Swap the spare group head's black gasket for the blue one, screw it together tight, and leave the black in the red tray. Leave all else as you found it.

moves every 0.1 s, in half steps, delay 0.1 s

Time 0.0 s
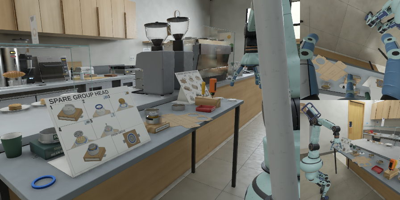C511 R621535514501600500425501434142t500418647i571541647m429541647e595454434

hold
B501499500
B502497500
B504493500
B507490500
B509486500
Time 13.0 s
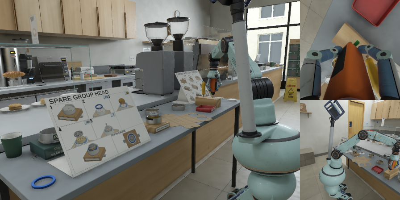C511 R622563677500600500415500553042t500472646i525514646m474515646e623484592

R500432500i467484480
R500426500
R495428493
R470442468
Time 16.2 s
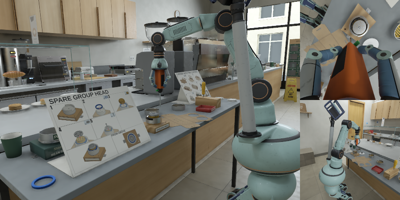C511 R510538556501600501416500554042t500472646i525515646m474515646e595459538

R459514458
R479510479
hold
hold
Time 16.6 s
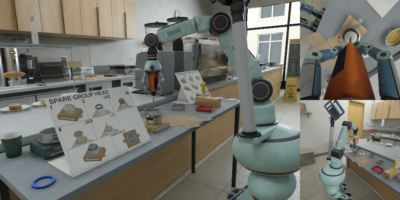C511 R503541548500600501416500554042t500472646i525515646m474515646e587463536

hold
hold
hold
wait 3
R498498514498500498500
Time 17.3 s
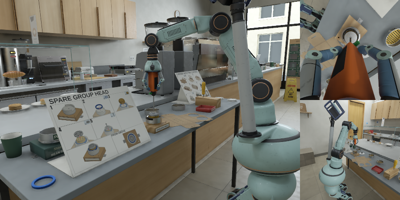C511 R503541548500600500416500554042t500472646i525515646m474515646e587463536

R495496526496500497500
R495496520
hold
hold
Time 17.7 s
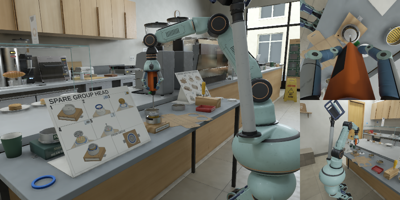C511 R502540552501600499416502554042t500472646i525515646m474515646e585464537

hold
hold
R501508496
R499516492
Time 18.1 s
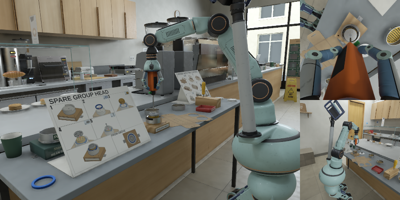C511 R502541551501600499416502554042t500472646i525515646m474515646e585464537

R499518492
R501514496498500500500
R500512500
R500512502i466485481m535482479
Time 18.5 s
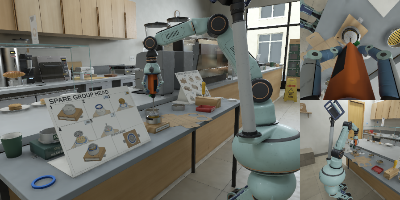C511 R502545550501600498416502554042t500472646i525515646m474515646e585464537

hold
R500506498
hold
hold
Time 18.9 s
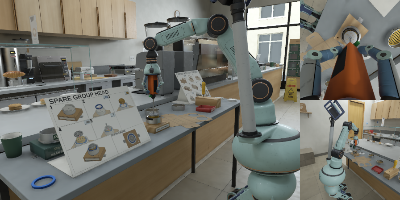C511 R502545550501600498416502554041t500473646i524515646m474515646e584464537

R500506500
hold
hold
hold
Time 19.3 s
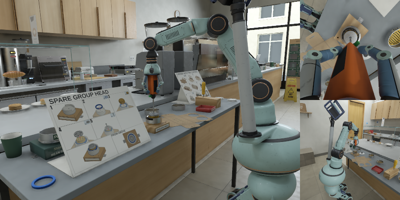C511 R502545550501600498416502554041t500473646i524515646m474515646e584464537

hold
Rt499524489i467484481
R500506500
R500508500
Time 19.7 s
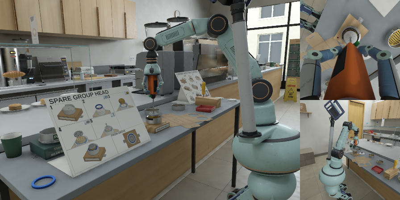C511 R502545550501600498416502554041t500473646i524515646m474515646e584464537

hold
R500510498
hold
hold
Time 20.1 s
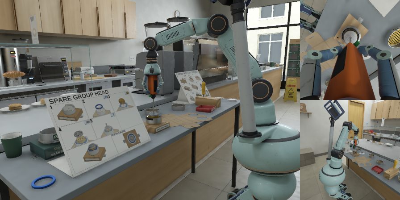C511 R502545550501600498416502554041t500473646i524515646m474515646e585464537

R498510500
hold
hold
hold
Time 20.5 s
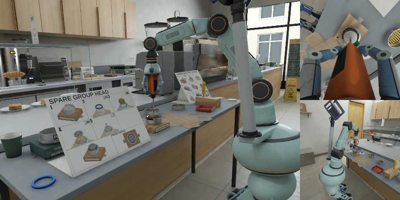C511 R502545550501600498416502554041t500472646i524515646m474515646e585464537

R500510498
hold
R498510500
hold
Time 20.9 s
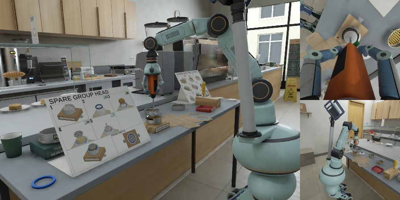C511 R502545550501600498416502554041t500473646i524515646m474515646e585464537

hold
Rt499524489m536483479
R500510498
hold
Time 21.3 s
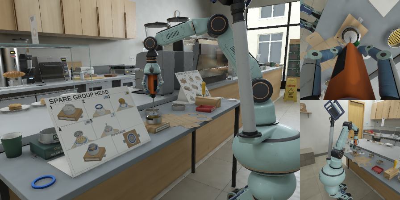C511 R502544550501600498416502554041t500473646i524515646m474515646e584464537

hold
R498510500
hold
hold
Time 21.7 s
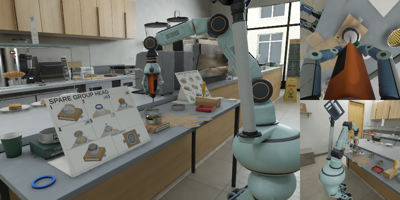C511 R502544550501600498416502554041t500472646i525515646m474515646e585464537

hold
hold
hold
hold
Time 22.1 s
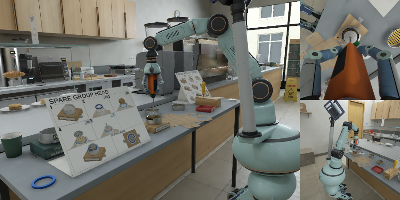C511 R502544550501600498416502554041t500472646i525515646m474515646e585464537

hold
hold
hold
hold
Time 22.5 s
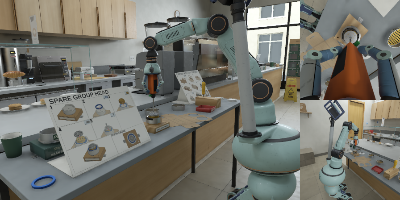C511 R502544550501600498416502554041t500472646i525515646m474515646e585464537

hold
hold
hold
hold
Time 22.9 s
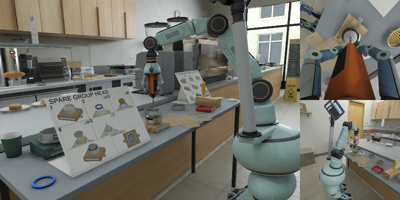C511 R502544550501600498416502554041t500472646i525515646m474515646e585464537

hold
hold
hold
hold
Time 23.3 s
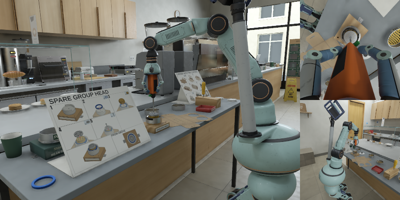C511 R502544550501600498416502554041t500472646i525515646m474515646e585464537

hold
hold
hold
hold
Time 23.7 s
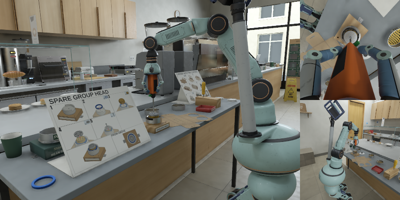C511 R502544550501600498416502554041t500472646i525515646m474515646e585464537

R500500500
R500490500
R500476500
R504466503
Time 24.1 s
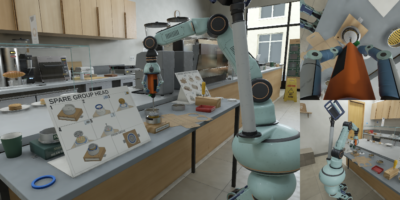C511 R502543550502600498416502554041t500473646i525515646m474515646e585464537

R518466519
R535472539t499523489i467484481m536483478
R555484560
R567494574
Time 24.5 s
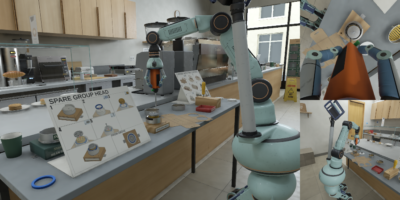C511 R507537556501600498416502553041t500472646i525514646m474515646e589462538

R573500576
R573500576502498500500
R572500578
R572500578
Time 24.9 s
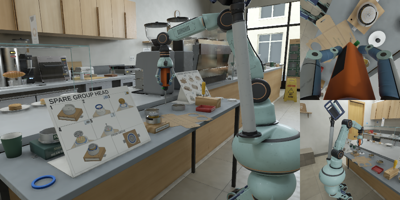C511 R523537573501600498415501553041t500472646i525514646m474515646e599458540

R570500578
R570500578
R573500576500498498500
R573500576t499523490i467485481
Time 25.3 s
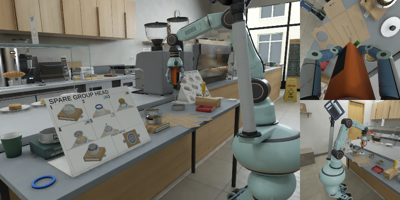C511 R539538590501600498415502553041t500472646i525514646m474515646e607456541

R572500578
R572502580502498500500
R572502578
R573500576
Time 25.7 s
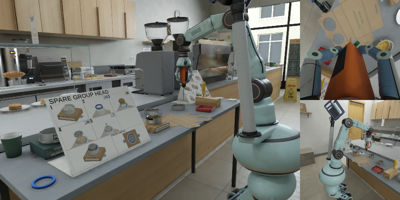C511 R555538607500600498414501551041t500472646i525514646m474515646e610456544

R572500578502500498500
R572502580
R572502578
R570500578502498500500
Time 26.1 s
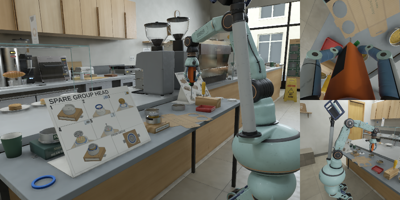C511 R572539624500600498414501551041t500472646i525514646m474515646e611457549

R570502578
R572502578
R572502578
R572500578502498498500
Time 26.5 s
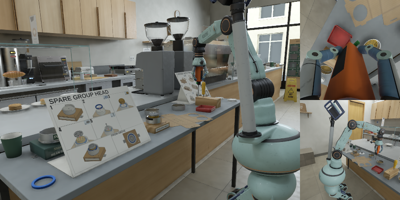C511 R587539641500600499414501550041t500472646i525514646m474515646e612461559

R570500578
R572502578
R572502578502500500500
R572502578
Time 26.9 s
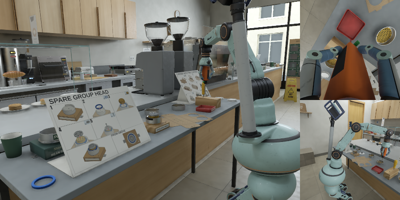C511 R604539658500600499413501549041t500472646i525514646m474515646e615467571

R570502578502498500500t499523490i467486482m535482478
R567504575
R555512558
R537518539
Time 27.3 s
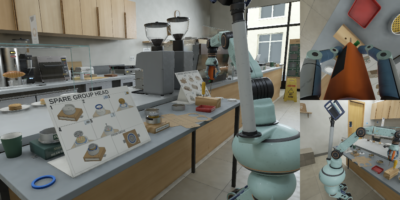C511 R619540674500600499413500549041t500472646i525515646m474515646e621478586

R518510519
R503502504
hold
hold
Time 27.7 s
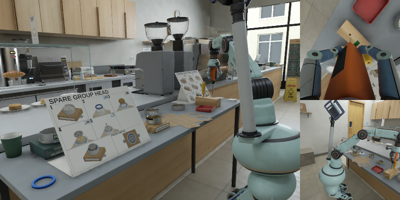C511 R622543678500600500413500549042t500472646i525515646m474515646e624483591

R501512496500500498500
R499524492498500498500
R499526494498500498500
R499522496
